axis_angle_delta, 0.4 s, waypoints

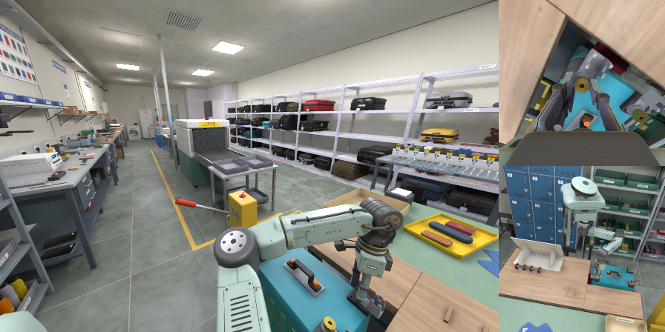R 719 21 51, 0 0 -100, -98 -20 0, 25. Base. Head 37 17. Camera 231 56 535, 76 58 -29, 61 -80 0

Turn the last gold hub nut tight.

position: 0.0 0.0 0.0; rotation: 0.00 0.00 -1.00 44.9; gripper: 3.5
base: 0.0 0.0 0.0
